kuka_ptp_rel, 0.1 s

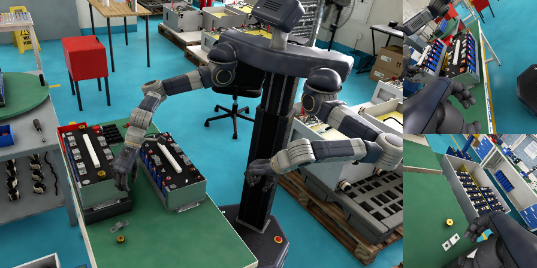R joints 47 72 -78 77 56 -63 23, 628 -249 170, -1 0 -100, 99 12 -1, 29, tips 16 25 124, 24 69 125, 6 69 125, -10 40 66, -22 39 60. L joints 57 84 -86 99 116 -74 -59, 408 147 215, -1 0 -100, 13 99 0, 29, tips 15 -25 124, 23 -68 125, 6 -69 125, -10 -41 66, -22 -39 60. Torso joints 611. Base. Camera 1235 391 962, -72 -42 -55, -54 84 6

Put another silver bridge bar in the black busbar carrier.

R: PTP_REL {A1 -4.28, A2 -1.01, A3 -0.62, A4 -5.94, A5 -4.58, A6 0.93, A7 7.33}
R: GRIP(29.1)
L: PTP_REL {A1 3.16, A2 0.40, A3 0.83, A4 -0.78, A5 0.65, A6 -1.64, A7 -1.88}
L: GRIP(29.0)
